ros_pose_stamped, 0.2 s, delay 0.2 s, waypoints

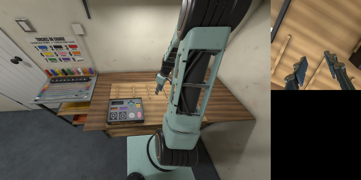R 442 -95 142, 0 0 -100, -69 73 0, 46. Base. Camera -5 130 724, 62 -4 -78, -7 -100 0
pose: {position: {x: 0.4420, y: -0.0951, z: 0.1415}, orientation: {x: -0.370, y: 0.929, z: 0.001, w: 0.001}}
gripper: {position: 0.0459}
base: {forward: 0.0000, left: 0.0000, turn_left: 0.000}

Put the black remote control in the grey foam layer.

pose: {position: {x: 0.4725, y: -0.1600, z: 0.1418}, orientation: {x: -0.228, y: 0.974, z: 0.000, w: 0.000}}
base: {forward: 0.0001, left: -0.0001, turn_left: 0.000}
